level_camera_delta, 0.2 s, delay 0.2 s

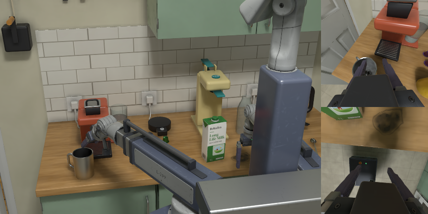R 358 904 1369, 0 100 0, 99 0 17, 80. L -299 826 1414, -42 67 61, 82 0 57, 48. Camera 970, 0 42 91, 100 1 0

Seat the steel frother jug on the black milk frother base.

R500504500 L500504500
